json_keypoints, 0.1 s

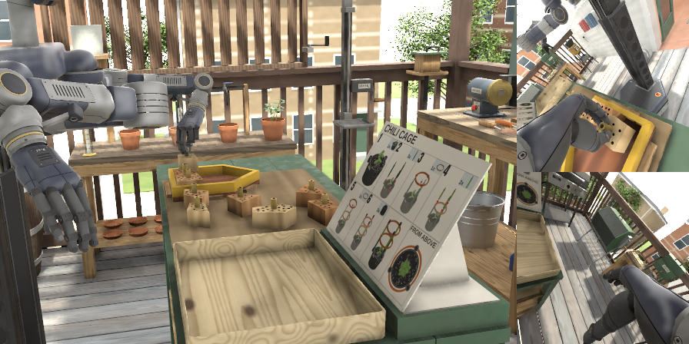R 323 -573 250, 3 -3 -100, 78 -63 5, 96, tips 15 -12 123, 21 106 124, 4 106 125, -13 107 122, -28 104 102. L 323 463 135, -2 -5 -100, 28 96 -5, 8, tips 14 -35 124, 24 -58 125, 7 -59 125, -10 -43 56, -22 -42 51. Base. Camera 656 -1353 559, -5 96 -27, 100 4 -3
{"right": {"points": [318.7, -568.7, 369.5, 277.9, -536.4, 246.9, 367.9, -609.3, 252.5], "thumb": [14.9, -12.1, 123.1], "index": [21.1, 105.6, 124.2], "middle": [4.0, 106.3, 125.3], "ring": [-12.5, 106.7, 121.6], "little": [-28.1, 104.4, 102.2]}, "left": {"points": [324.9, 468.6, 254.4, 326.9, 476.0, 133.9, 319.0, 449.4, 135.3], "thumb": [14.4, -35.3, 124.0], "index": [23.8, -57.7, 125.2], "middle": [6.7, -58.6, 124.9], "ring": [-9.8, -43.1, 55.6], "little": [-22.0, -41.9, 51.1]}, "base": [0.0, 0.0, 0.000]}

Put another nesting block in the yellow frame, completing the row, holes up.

{"right": {"points": [318.8, -568.6, 369.6, 277.9, -536.2, 247.0, 367.9, -609.1, 252.6]}, "left": {"points": [320.8, 467.6, 237.7, 321.7, 471.3, 117.4, 316.1, 452.1, 118.4], "thumb": [15.0, -45.4, 121.0], "index": [22.6, -52.0, 123.1], "middle": [6.5, -54.1, 122.9], "ring": [-9.8, -43.3, 55.3], "little": [-21.7, -41.9, 51.1]}}
